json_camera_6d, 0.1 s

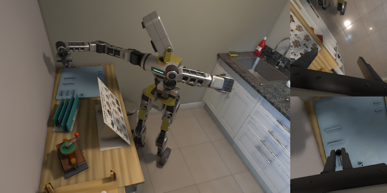R -629 -247 1480, -14 51 85, 98 -7 21, 16. L 114 38 1044, -8 75 65, 87 38 -33, 110. Base. Camera 1047, 8 -75 -66
{"right": {"position": [-0.629, -0.247, 1.480], "rotation": [-0.168, -0.857, 0.487, 0.975, -0.072, 0.210], "gripper": 0.016}, "left": {"position": [0.114, 0.038, 1.044], "rotation": [0.494, -0.539, 0.682, 0.865, 0.381, -0.326], "gripper": 0.110}, "base": [0.000, 0.000, 0.000]}

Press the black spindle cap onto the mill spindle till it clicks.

{"right": {"position": [-0.629, -0.247, 1.480], "rotation": [-0.168, -0.857, 0.486, 0.975, -0.072, 0.210], "gripper": 0.000}, "left": {"position": [0.114, 0.038, 1.044], "rotation": [0.494, -0.539, 0.682, 0.865, 0.381, -0.326], "gripper": 0.110}, "base": [0.000, 0.000, 0.004]}
